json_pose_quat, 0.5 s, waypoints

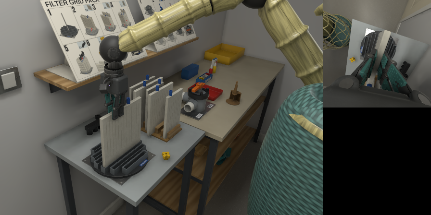R 623 313 253, 1 0 -100, 96 30 1, 13. Camera -89 699 734, 66 -56 -49, -62 -78 6
{"arm": {"position": [0.623, 0.313, 0.253], "rotation": [0.003, 0.594, 0.805, 0.003], "gripper": 0.013}}

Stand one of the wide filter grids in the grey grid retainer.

{"arm": {"position": [0.624, 0.313, 0.230], "rotation": [-0.001, 0.596, 0.803, 0.004], "gripper": 0.000}}
